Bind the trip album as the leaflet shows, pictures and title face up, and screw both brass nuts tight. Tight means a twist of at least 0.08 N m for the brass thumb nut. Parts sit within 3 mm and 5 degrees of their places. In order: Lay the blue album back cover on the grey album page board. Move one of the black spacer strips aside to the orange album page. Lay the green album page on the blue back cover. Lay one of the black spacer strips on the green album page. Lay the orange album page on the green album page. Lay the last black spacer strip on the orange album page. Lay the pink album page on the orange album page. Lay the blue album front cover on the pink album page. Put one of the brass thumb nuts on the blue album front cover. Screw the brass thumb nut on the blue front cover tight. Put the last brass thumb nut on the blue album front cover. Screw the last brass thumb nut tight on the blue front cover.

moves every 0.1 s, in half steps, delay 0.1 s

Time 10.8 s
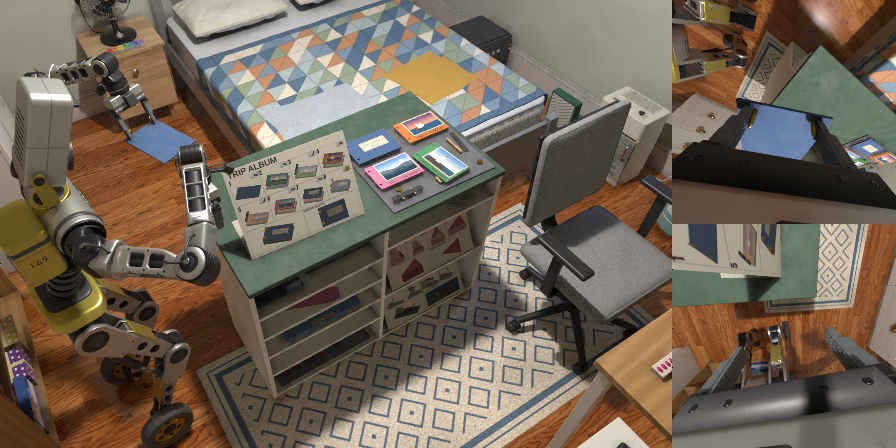C549 R400795515500600500565500424110e409767448 L336783598527594480560499580086e255757622

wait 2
B500500497
B501500491
B502500485
B502500479
L502500500 B502500473
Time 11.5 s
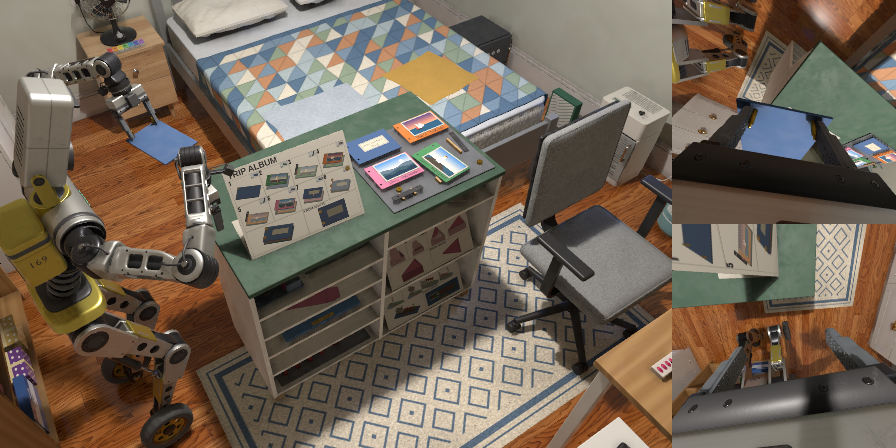C549 R401795512500600500562500422110e407767444 L340783597527594479563499578086e260757624

B503500466
R500500498 L502498498 B504500460
B504500455
B505500450
B505500445
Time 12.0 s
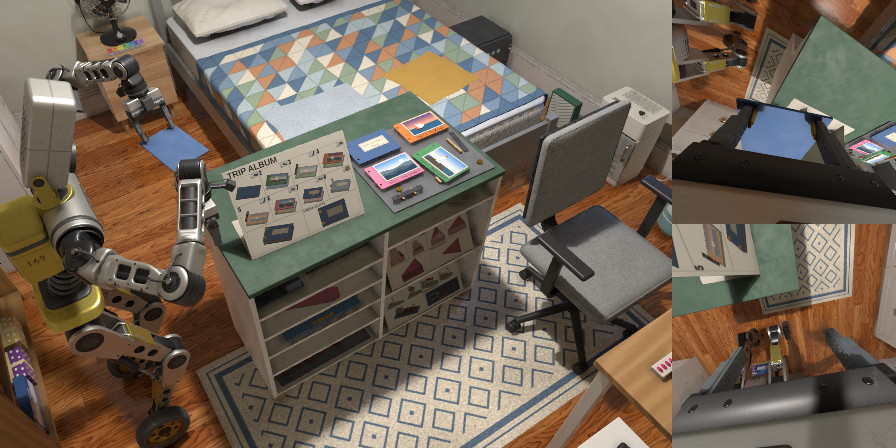C549 R403795495500600500549500413110e399767429 L356783589523594475575500567086e281757629

R502500500 B506499440
B506499435
R500500498 B506499431
B506500427
B507500424
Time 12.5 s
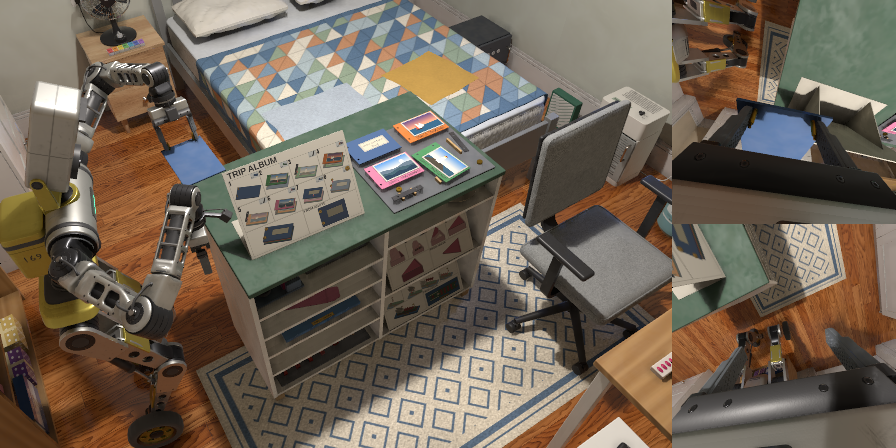C549 R400795470500600500526500403110e381767407 L378783573516594470588500547086e315757630

L502500500 B508500421
B508499419
R500500498 B508499417
L498498498 B507499415
B508500413
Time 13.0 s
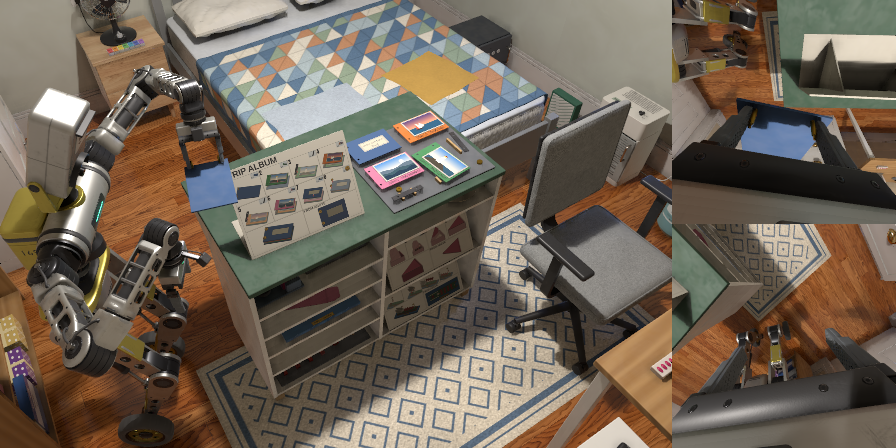C549 R391795444500600500499500400110e351767387 L398783549508594467598500521086e356757619

B508500413
B508499413
B508499413
B508499413
B508500414
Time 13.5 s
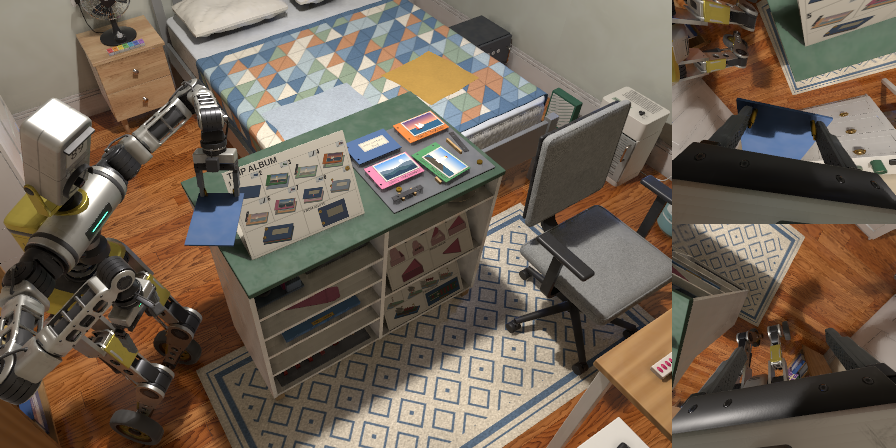C549 R371795418500600500468500405110e315767376 L411783516497594466599500489086e393756595

B508499416
B508499418
B507499421
B507500424
B506500427
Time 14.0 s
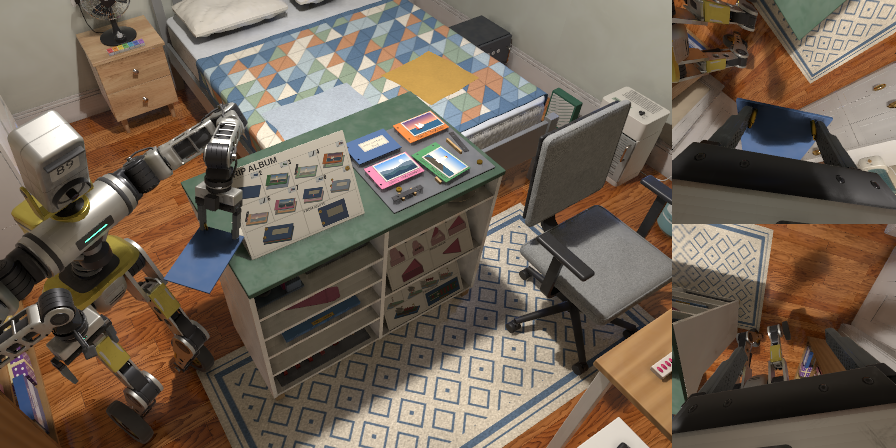C549 R346795401500600500441500420110e280767377 L413783482486594469591500460086e420756563

L500500500498500500500 B506500430
L500500500 B506500434
R500500500 B506500439
B505499444
B505499449
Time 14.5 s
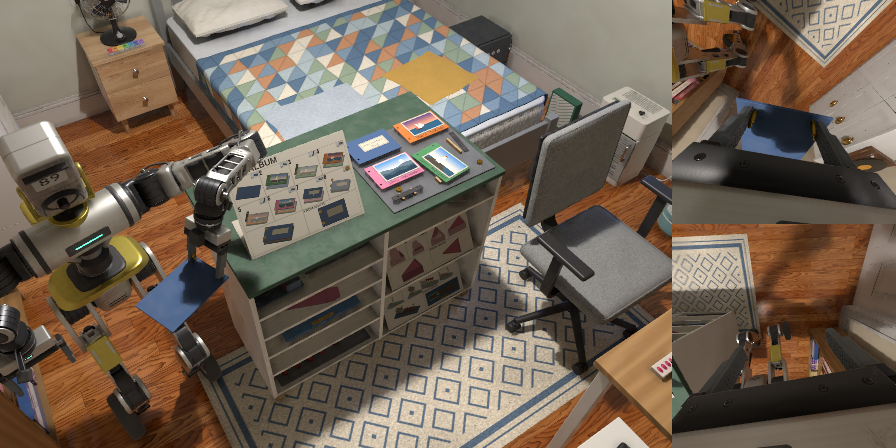C549 R323795393500600500423500436110e254767386 L407783455479594473579500438086e433757534

R500500500 B505500454
L500498502 B504500460
B503500466
B502500472
R500500500 B502500477
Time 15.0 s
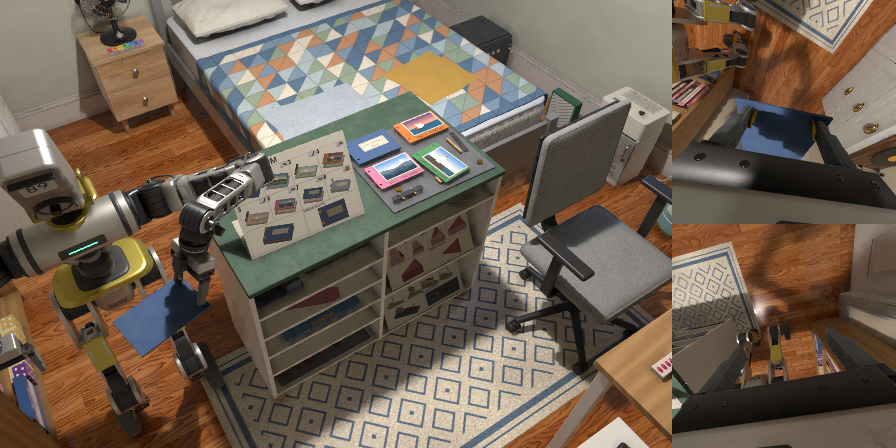C549 R307795391500600500414500449110e240767393 L400783440475594476568500427086e438757515

L502500500 B502500484
R502500500 L502500502 B501500490
B501500496
B509500499
B523500501
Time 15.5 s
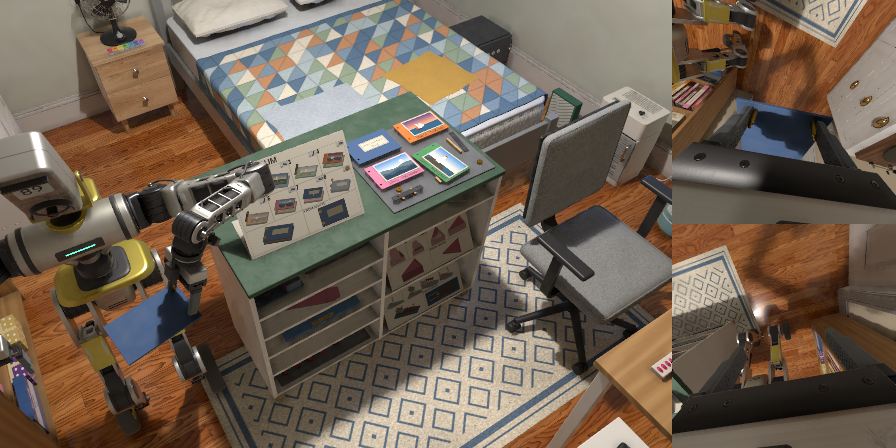C549 R303794390500600500412500453110e237767394 L398783435474594477565499424086e439757509

B538500500
L503502493 B550500500
B557500499
B560500499
B559500500
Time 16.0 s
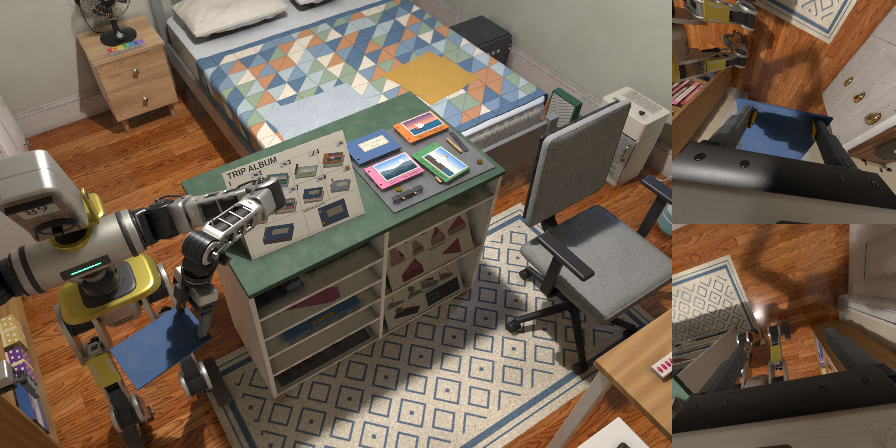C549 R314795370500600500412500453110e249767372 L409783415474594477565499424086e452757486

B553500500
B542500500
B528500500
B513500500
B504500502
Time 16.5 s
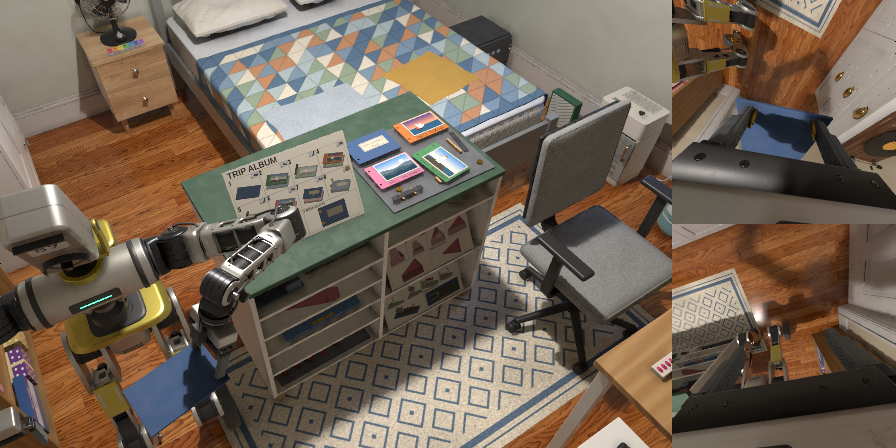C549 R326795349500600500412500453110e259767354 L421783394474594477565500424086e461757469

B504500508
B509500516
B516500523
B521501529
R502500500 B526501536
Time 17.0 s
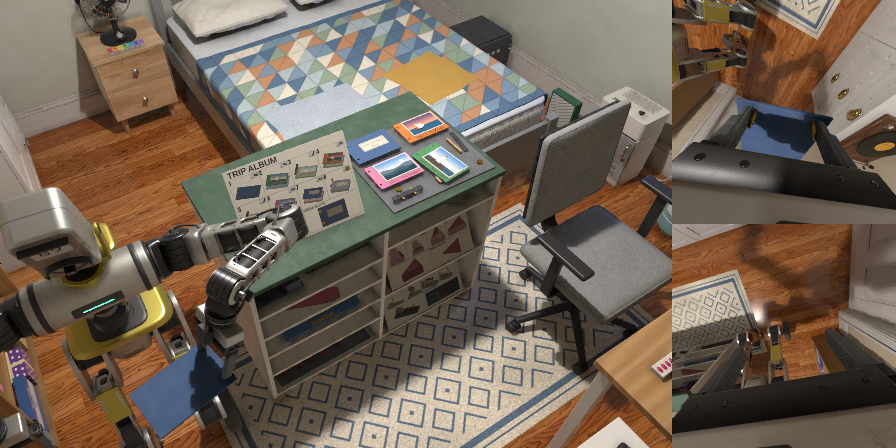C549 R333795345500600500414500448110e268767345 L426783395475594476569499428086e463757472

B530501543
R502500500500498500500 L502500500 B534501549
R502500500 B538502554
L502500502 B542502560
B545503565
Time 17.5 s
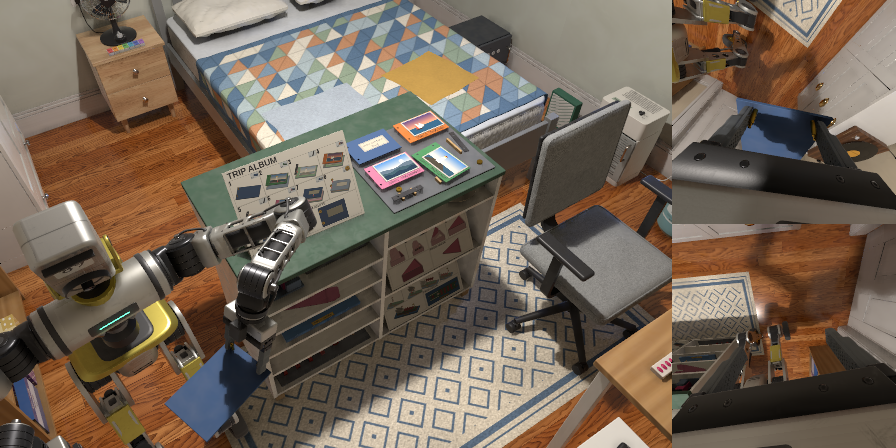C549 R363794332500600500425500433110e301767319 L445783397480594472581499441086e468757480

B548503569
B550503573
B553504577
R502500500 B555504580
L500500502 B557504583
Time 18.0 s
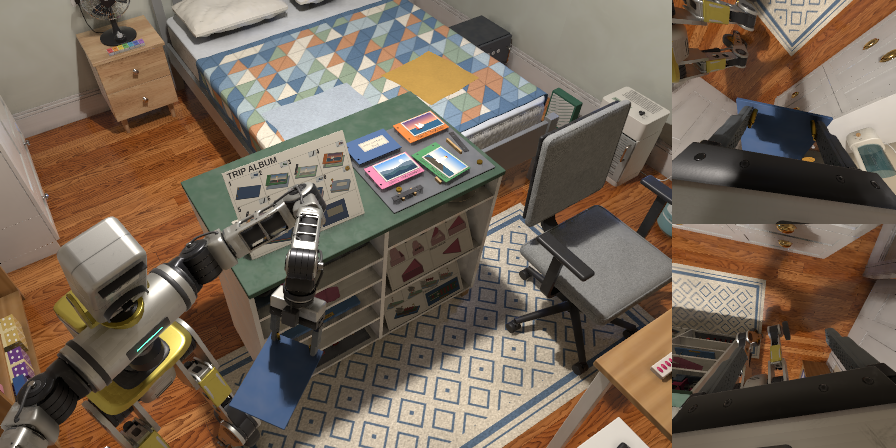C549 R416794322500600500448500414110e357767293 L476783409489594467595499467086e473757494

B558505585
L500498500500498500500 B559505586
L500500502 B559505586
B559504586
B559505586
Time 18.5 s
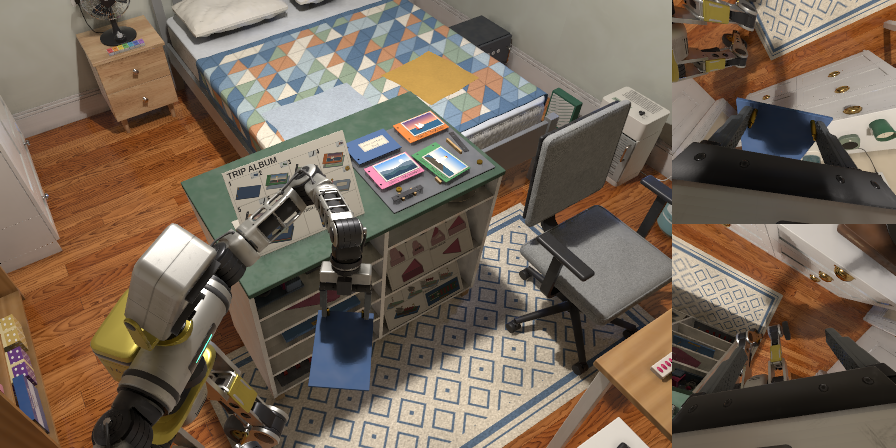C549 R474795329500600500478500403110e426767283 L503783430500594466600499499086e474757510

B559505585
B558504583
B556504581
B553504578
B551504575
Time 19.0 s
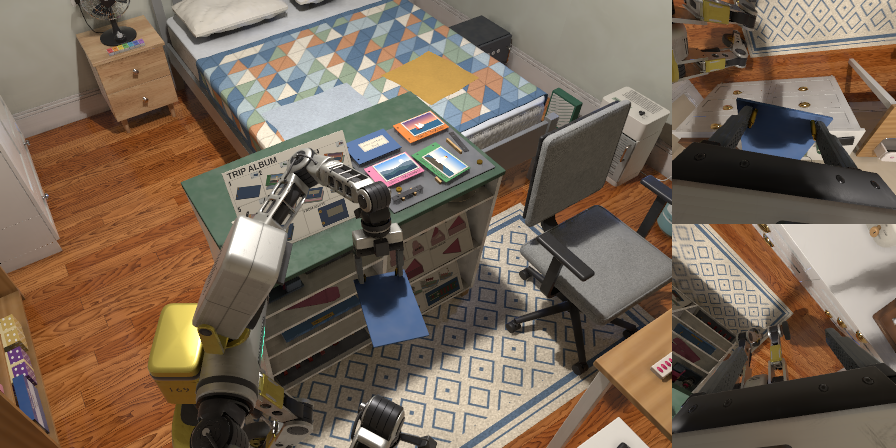C549 R520795350500600500505500400110e493767294 L520783455510594467596499527086e470757526

B549503571
L500498500 B546503566
B542502561
B538502557
R498500498 L500498498 B535501551
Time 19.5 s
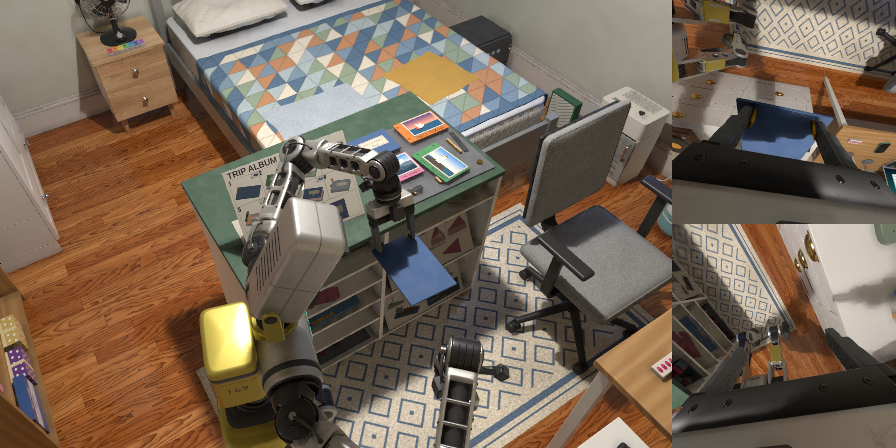C549 R558795382500600500532500405110e541767317 L530783483518594471586499552086e463757536

R498500498 B531501545
B527501538
B522501532
B517500525
B512500518
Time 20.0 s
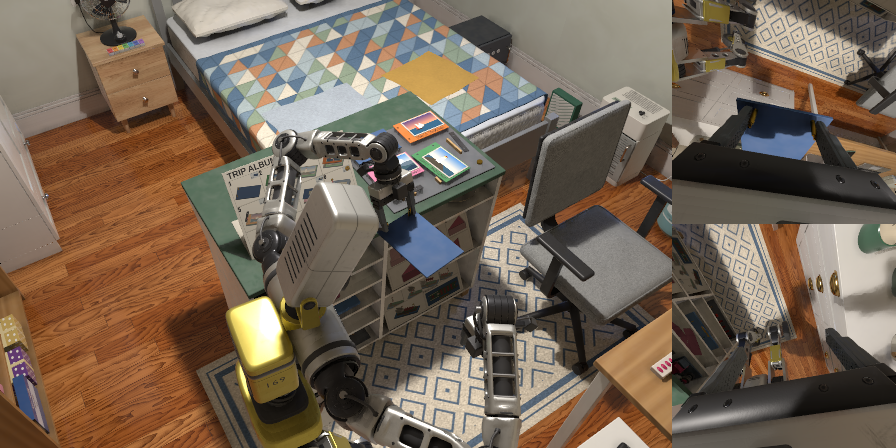C549 R573795401500600500544500410110e565767335 L532783498522594473578500563086e459757542

L500500498500502500500 B508500511
R500500498 L500500498
R500500498 B506500501
L500498498 B514500500
R502500500500502500500 B525500500
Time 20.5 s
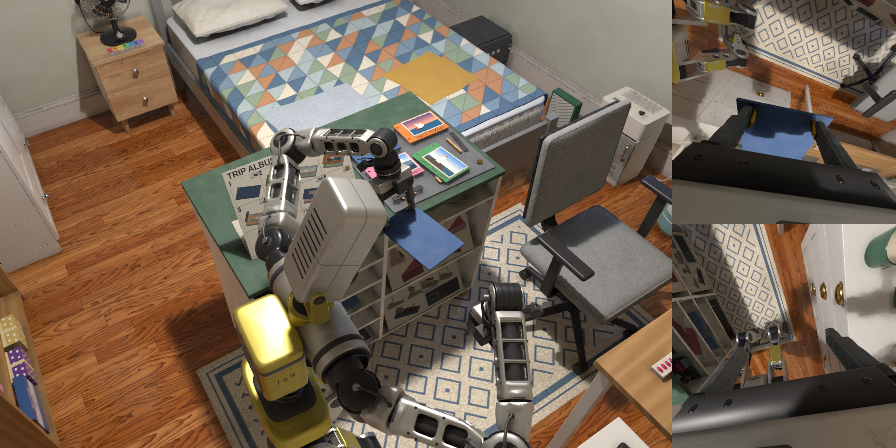C549 R576794404500600500546500411110e571767339 L533783500522594474577499564086e461757543

B536500500
B545500500
B552500500
B558500500
B563500500
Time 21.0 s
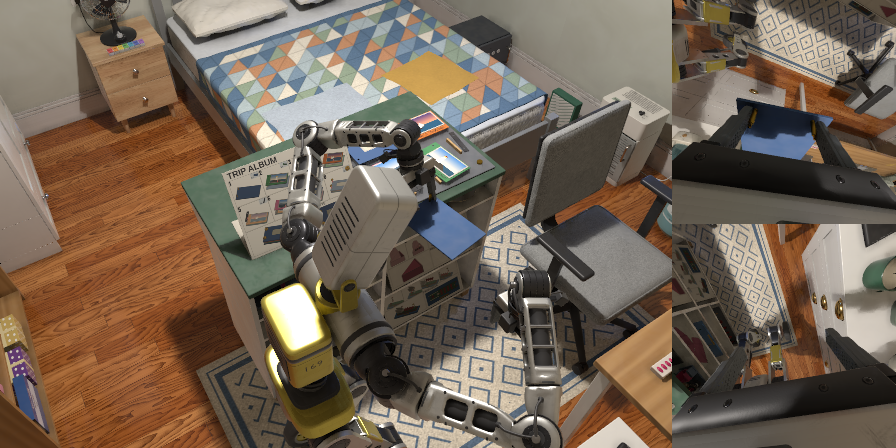C549 R598794416500600500545500411110e592767349 L556783512522594474577499564086e482757554

B567500500
B569500499
B570500499
B569500500
B567500500
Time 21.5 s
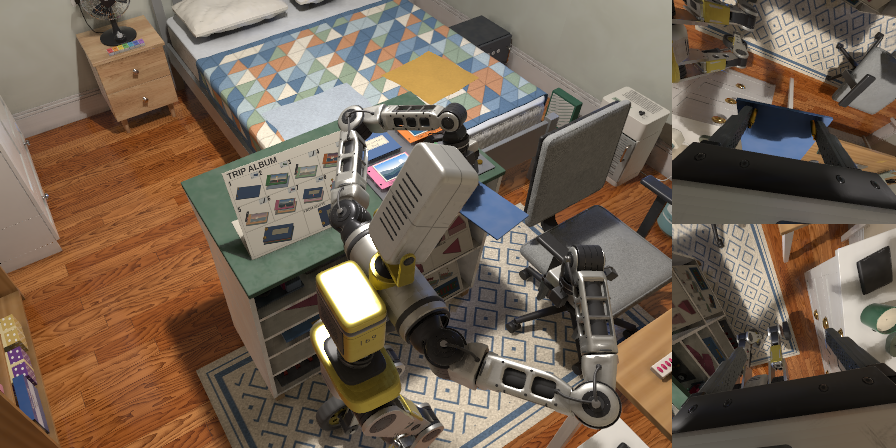C549 R628795431500600500545500411110e624767366 L585783527522594474577500563086e515757571

B564500500
B559500500
B553500500
B545500500
B536500500
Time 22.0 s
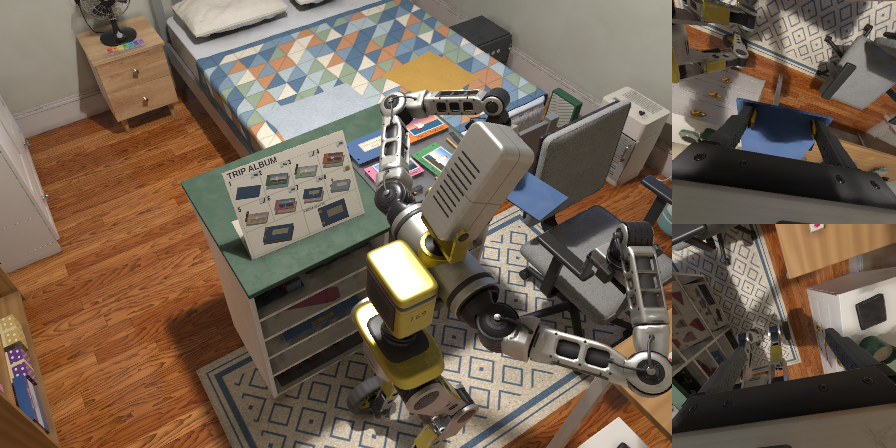C549 R658795446500600500545500411110e651767380 L616783542522594474577500563086e542757585

B527500500
B518500500
hold
hold
hold
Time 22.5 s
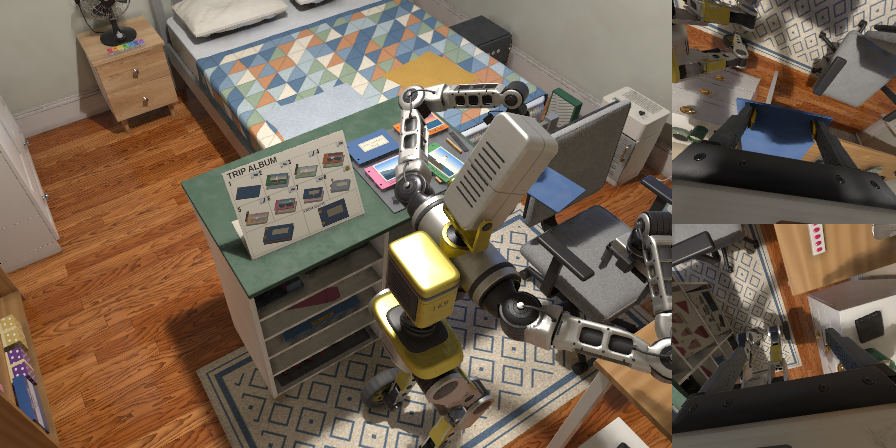C549 R665795450500600500545500411110e659767383 L623783546522594474577500563086e549757588

hold
hold
hold
hold
hold
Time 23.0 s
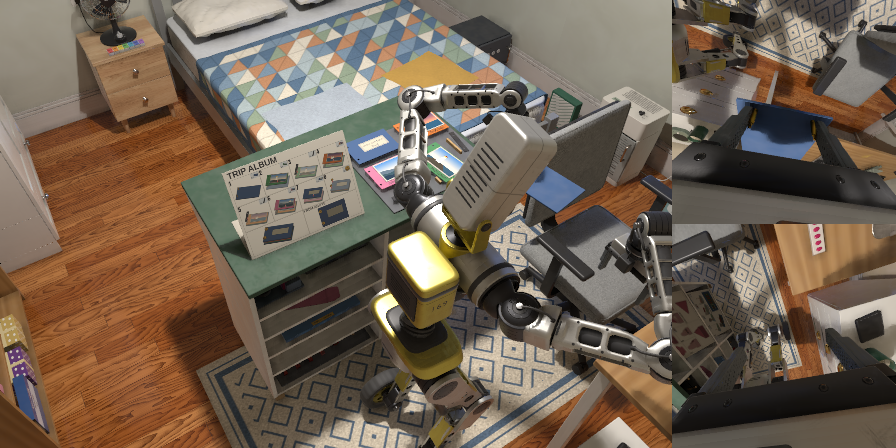C549 R665794450500600500545500411110e658767383 L622783546522594474577499563086e549757588

B505500506
B514500516
B526501529
L503502504 B537501541
R503502504 B547502553
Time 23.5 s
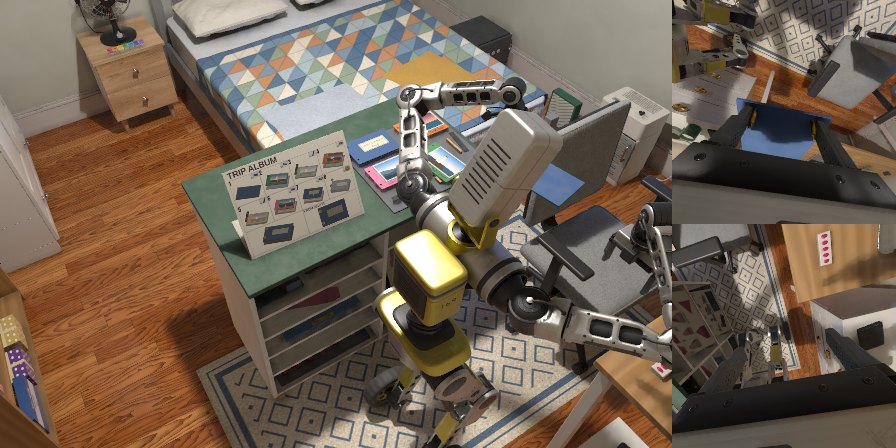C549 R674794463500600500552500414110e673767396 L624783555524594476572499569086e548757592

R501500504 B555503562
L500500502 B561504568
R501500504 L499500504 B565504573
B568505576
B568505577
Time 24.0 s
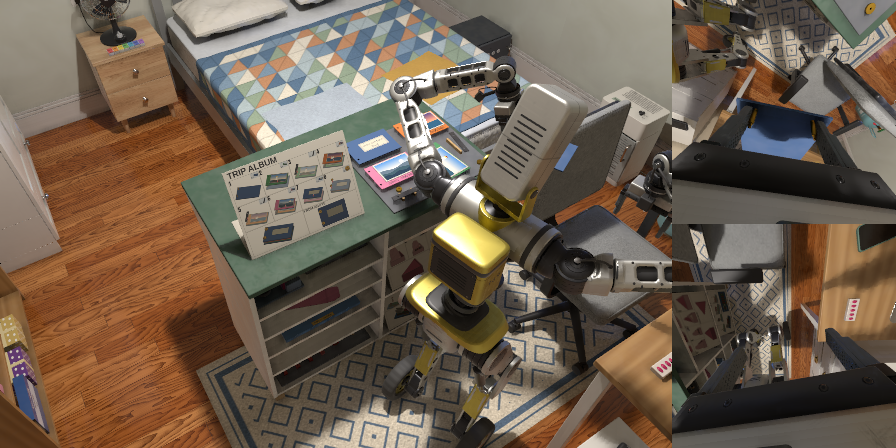C549 R698794511500600500572500430110e713767446 L625783587529594483552499585086e542757604

B566505575
B562504571
B557504564
B550503556
B541502547
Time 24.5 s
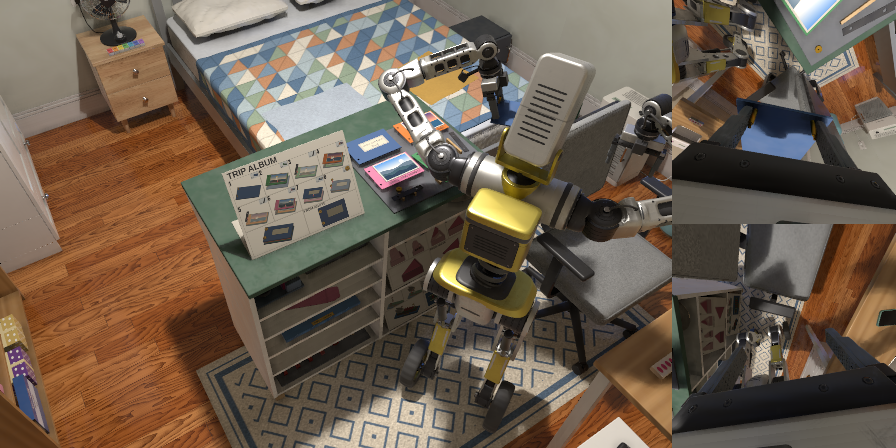C549 R708795566500600500588500452110e738767503 L618783621533594491528500596086e534757613

B531501536
L501498496 B520500523
R499500496 B508500510
R501500494 B501500505
B499500510
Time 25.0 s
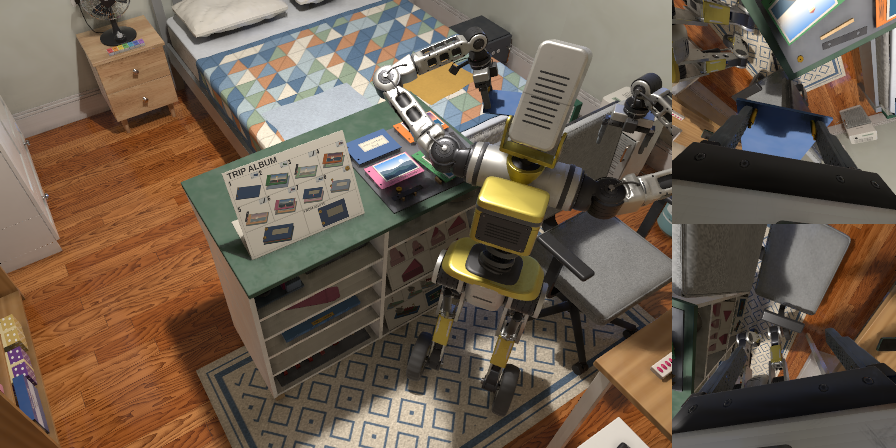C549 R708795578500600500590500457110e743767521 L615783627533594493522500598086e531757615

L500498500 B500500520
R499500504 B500500529
B500500537
B501500545
L498500498 B501500553
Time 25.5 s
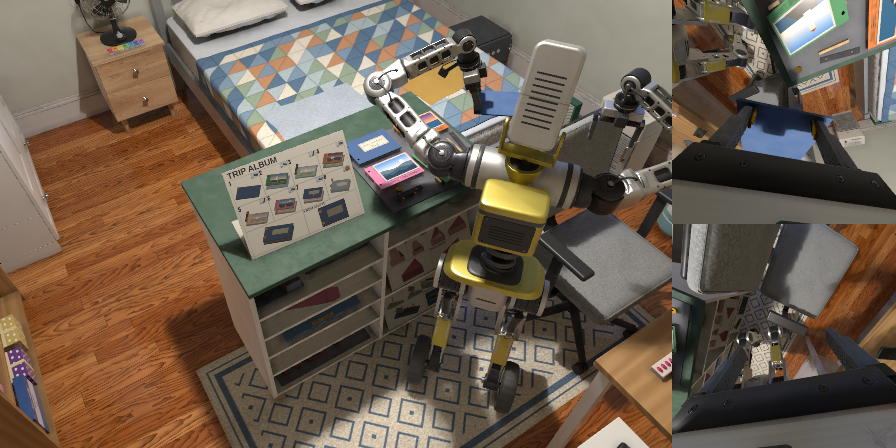C549 R700794588500600500595500468110e742767536 L603783626534594497511499599086e520757605

B500500560
B500500566
B500500570
B500500575
R498500502 B500500579
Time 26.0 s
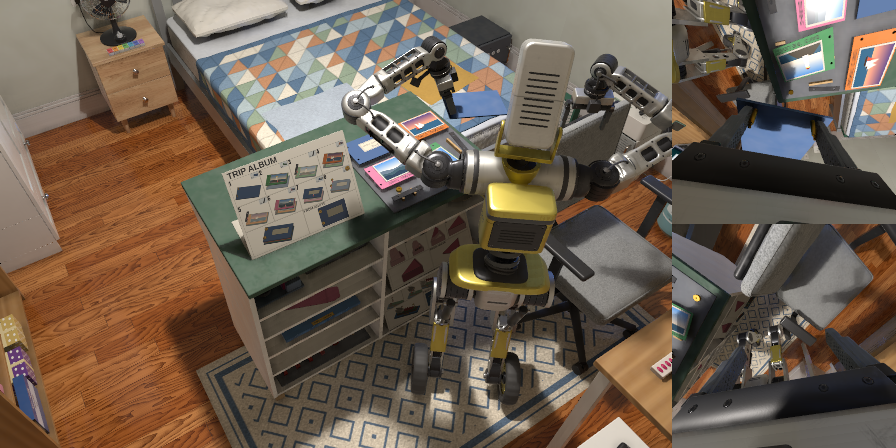C549 R682795607500600500600500492110e735767567 L577783620534594505486500599086e503757579

B500500582
B500500583
B500500584
B500500584
B500500583
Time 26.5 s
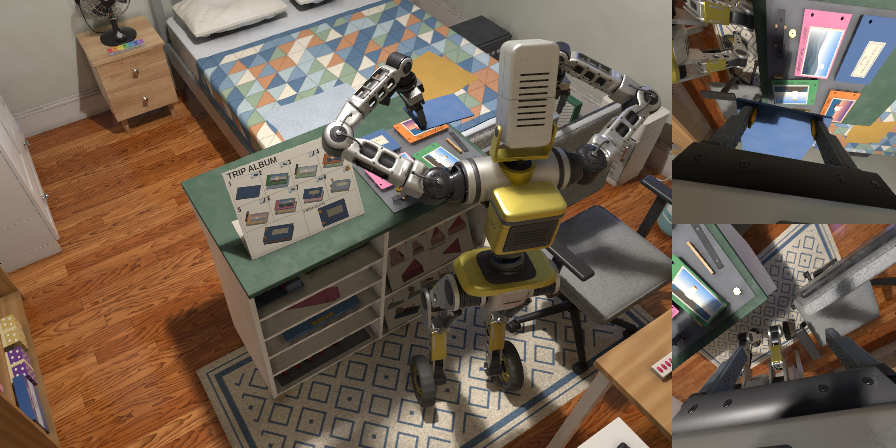C549 R652795623500600500597500523110e715767601 L549783604531594515457499590086e490757542

B500500581
B500500578
B500500575
B500500570
R502500500 B500500565
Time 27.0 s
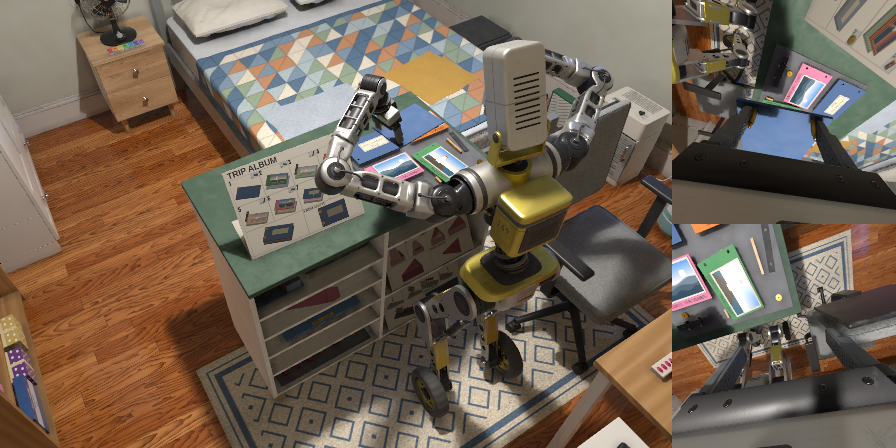C549 R622794630500600500587500549110e689767626 L528783582525594523433499574086e489757506

B500500558
B500500551
B500500544
B500500536
R502500500 L500498502 B500500528
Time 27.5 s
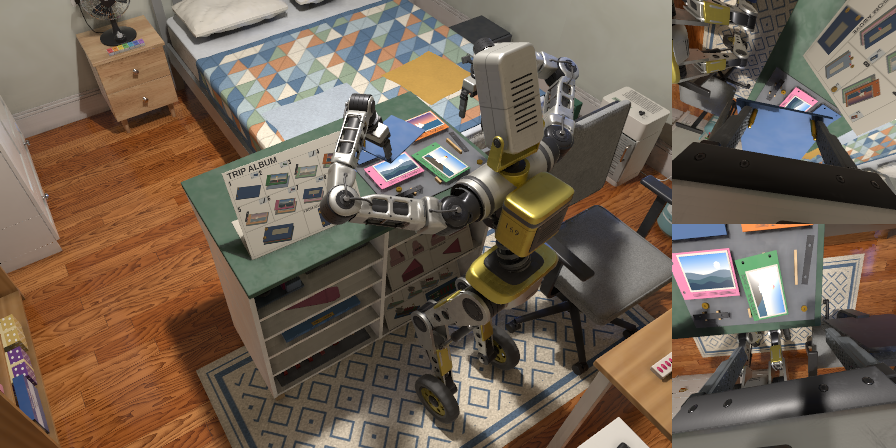C549 R601794629500600500576500565110e669767638 L518783564520594528420499560086e494757484

B500500519
B500500510
L500500502
hold
hold
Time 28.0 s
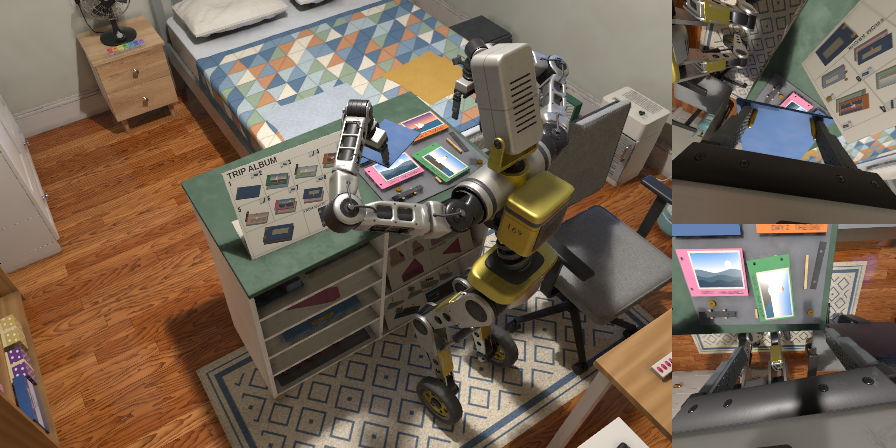C549 R599795629500600500574500567110e665767639 L517783562519594528419500558086e496757480

hold
R503522516500504500460e516502497
R509546535500510500460e527510495
R512568553500514500460e531520494
R514580562500516500460
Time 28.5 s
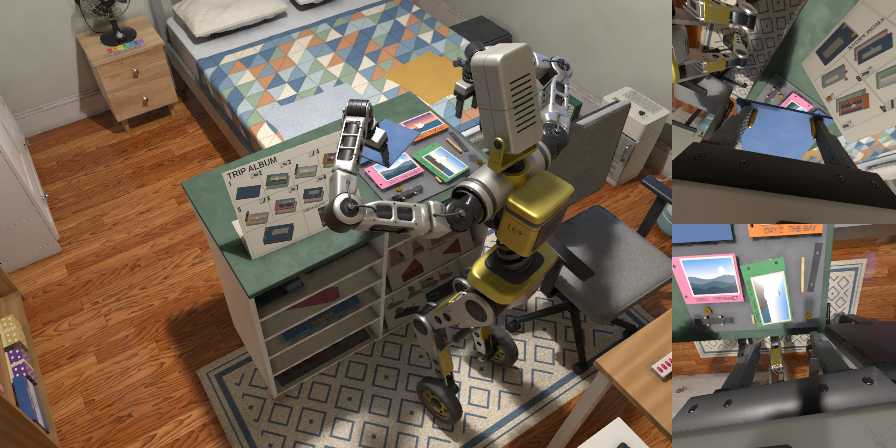C549 R600803635500600500578500562062e669769639 L517783562519594528419500558086e496757480

R513586567500518500500
R515588566500518500500
R514588564502518500500
R515586566502518502500
R515586566500518502500
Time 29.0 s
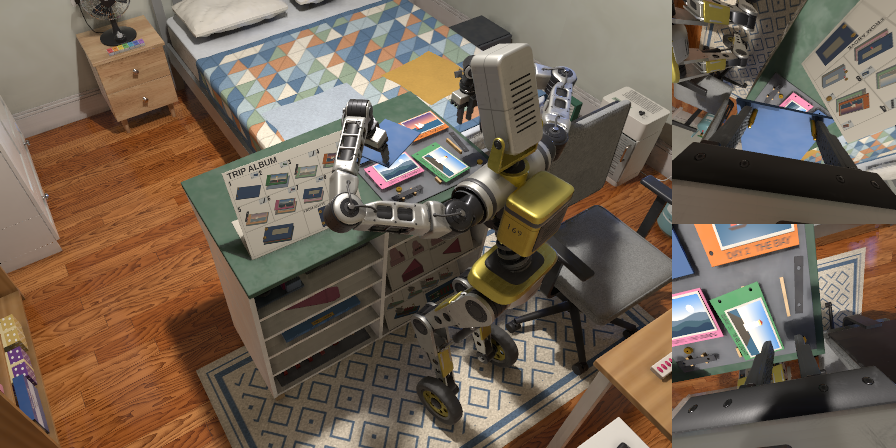C549 R604826652500600500587500549030e674777638 L517783562519594528419499558086e496757480

R514586564500518500500
R511588559502516500500
R510588551502514502500
R506576533502510502500
R501556516
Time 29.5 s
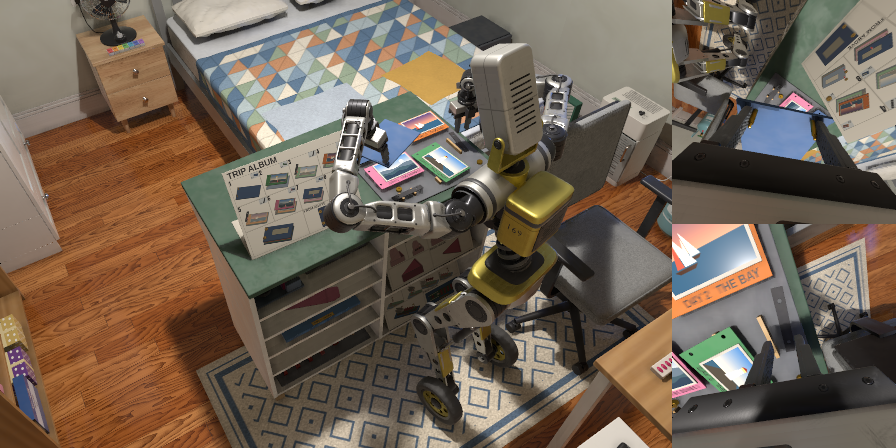C549 R607849667500600500593500536030e673784638 L517783562519594528419499558086e496757480

R499530504
R500510500500500500500
hold
hold
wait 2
R498518498
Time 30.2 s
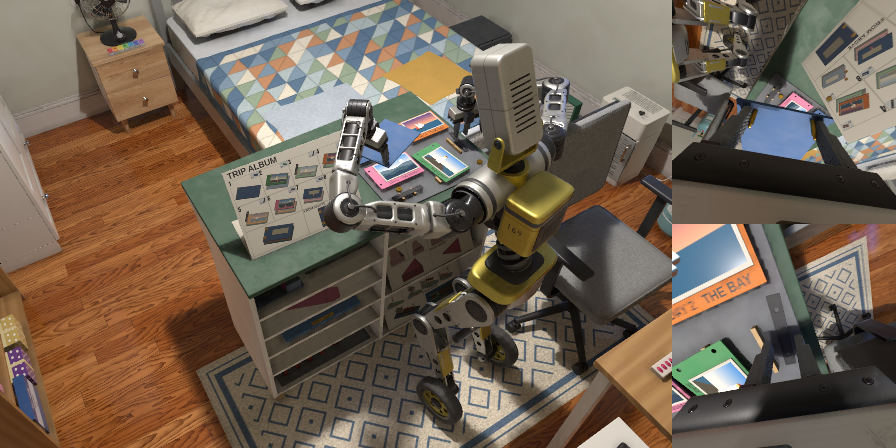C549 R607853667500600500593500536030e672785638 L517783562519594528419500558086e496757480

R498536498
R498544498
R498536500500498500500
R500522500
hold
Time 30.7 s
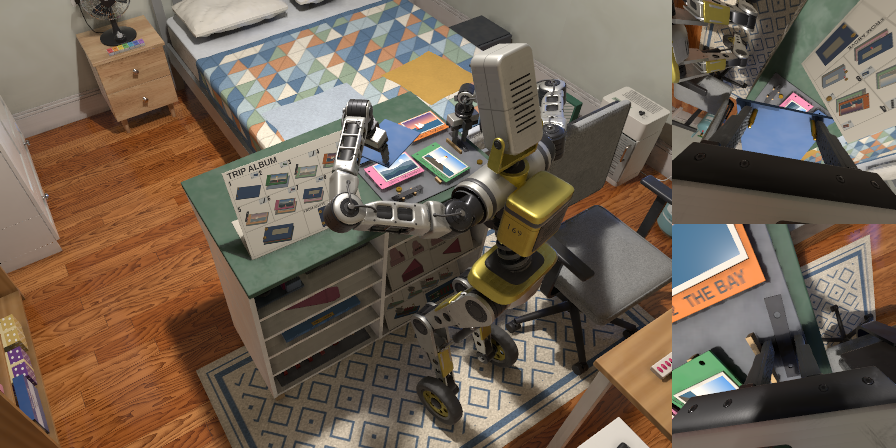C549 R607861667500600500593500537030e670788639 L517783562519594528419500558086e496757480

hold
R500500500500500500483
hold
hold
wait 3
R500480500
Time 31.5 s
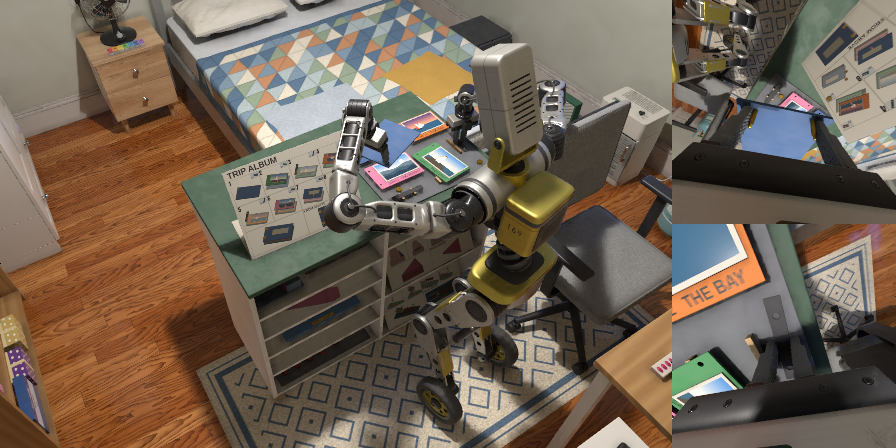C549 R607861667500600500593500537019e670788639 L517783562519594528419500558086e496757480

R498458500
R487434507500498500500
R472426514500494500500
R446440527500492500500
R424462537500490500500
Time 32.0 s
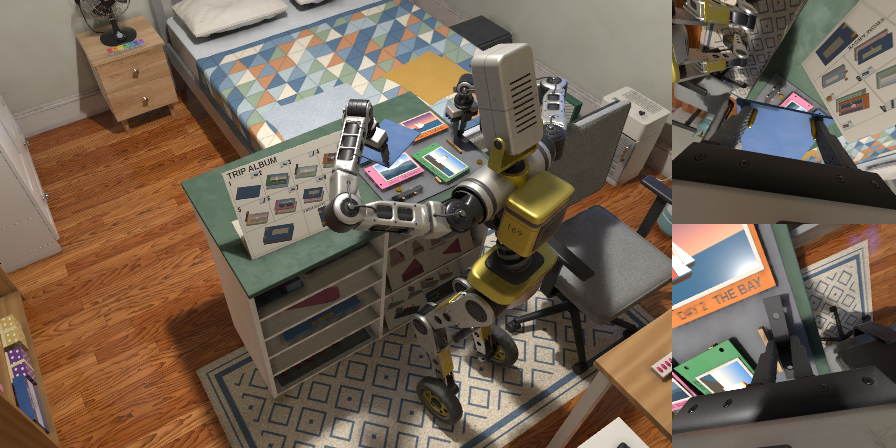C549 R601846670500600500592500540019e666784640 L517783562519594528419499558086e496757480

R411482544500488500500
R409494546500488500500e394494508
R414506549502488500500
R422512552502490502500
R448522545
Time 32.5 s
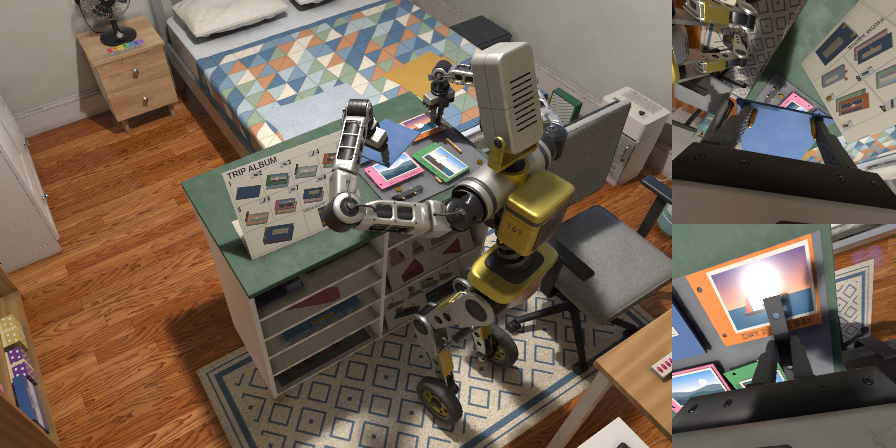C549 R578845682500600499587500549019e637784642 L517783562519594528419499558086e496756480

R472526536
R490520522502500500500
hold
hold
hold
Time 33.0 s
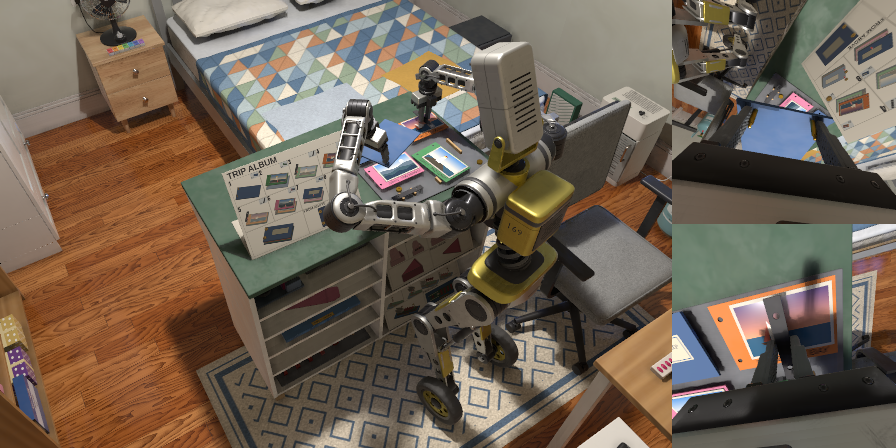C549 R574849687500600500587500550019e628786640 L517783562519594528419500558086e496756480

hold
R502518502
R504534501
R504538499
R502530500
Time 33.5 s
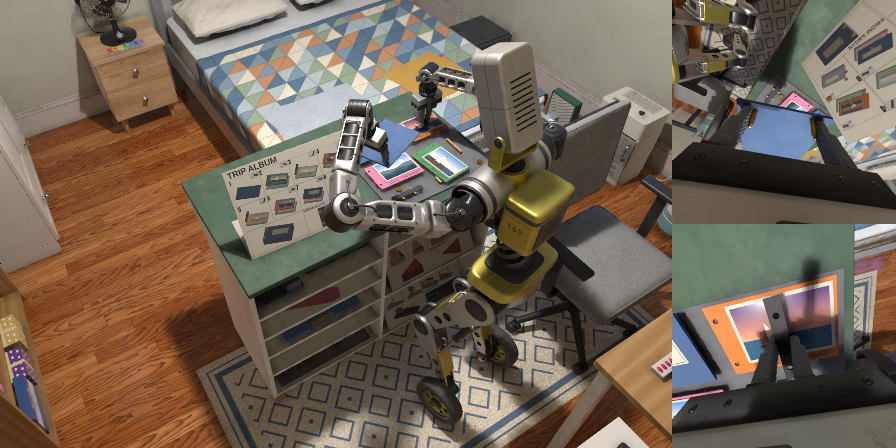C549 R575853687500600500587500550019e628789639 L517783562519594528419500558086e496756480

R500518500
hold
hold
R500500500500500500514
R500500500500500500511
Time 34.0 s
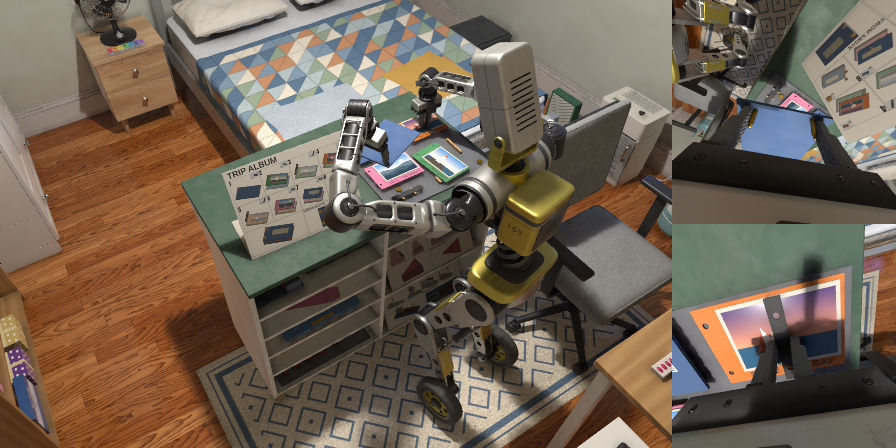C549 R575856687500600500587500550020e627790639 L517783562519594528419500558086e496756480

hold
hold
hold
hold
R502474498
R502450489500500500540
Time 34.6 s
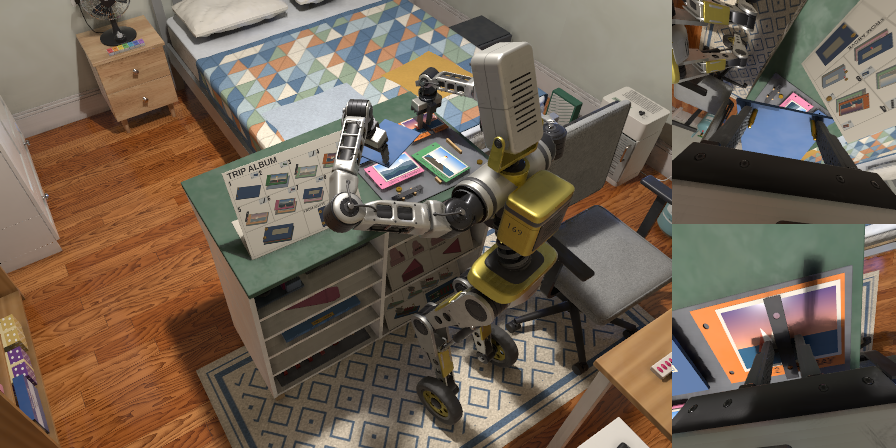C549 R575853687500600500587500550035e628789639 L517783562519594528419500558086e496756480

R505442462500498500540
R510452433500494500540
R514470412500492500536
R516486401500492500500
R514496395498492500500
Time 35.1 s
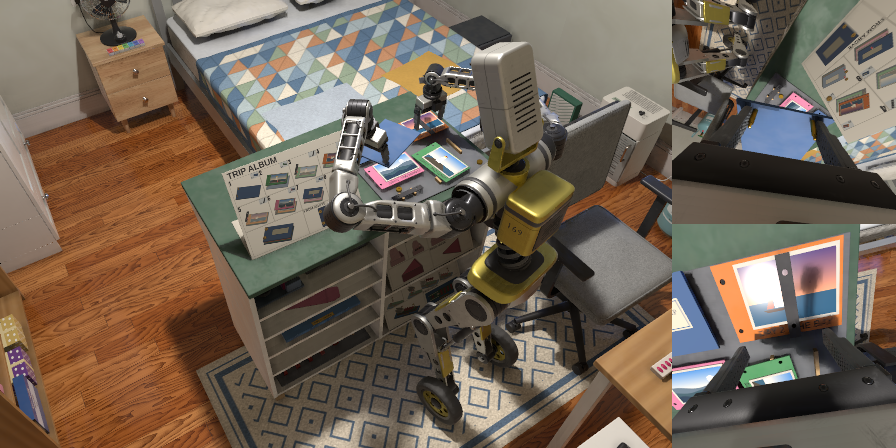C549 R577844670500600501584500554106e644784642 L517783562520594528419500558086e496756480

R514498395498492500500
R515508397498492498500
R514518406498492498500
R510532433
R506540466
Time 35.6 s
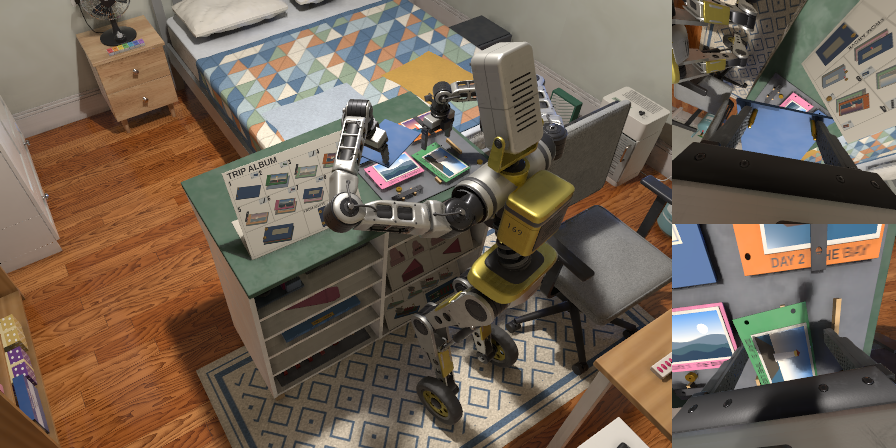C549 R581848645500600501581500559106e653785642 L517783562519594528419500558086e496756480

R502530487
hold
hold
R500500500
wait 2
R498514500
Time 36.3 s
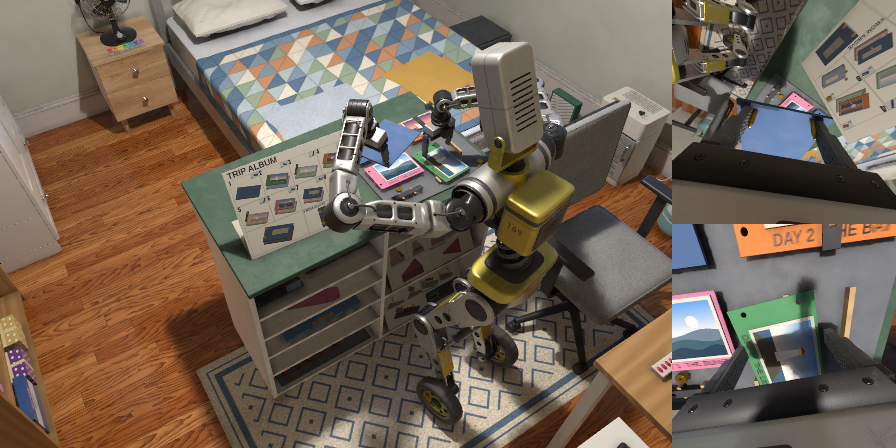C549 R581851644500600500581500559106e653787642 L517783562519594528419500558086e496756480

R498528500
R498532500500498500500
R498526502e496502501
R500516500
R500504500
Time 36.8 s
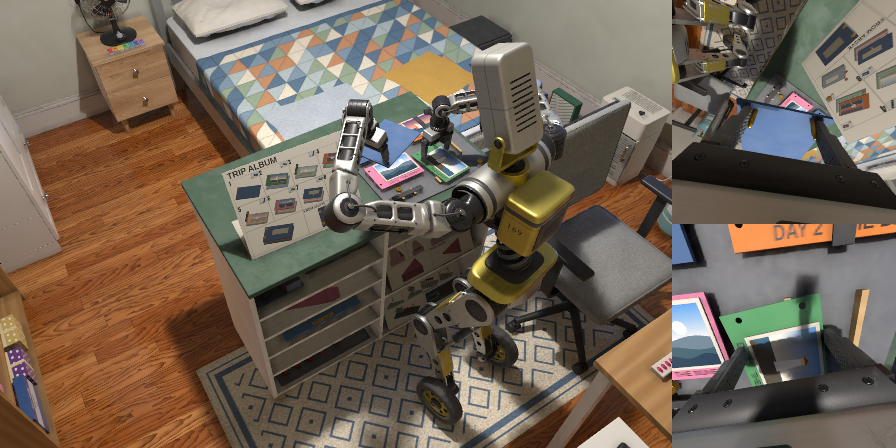C549 R581857644500600500580500560106e652788642 L517783562519594528419500558086e496757480

hold
R500502500500500500481
hold
hold
hold
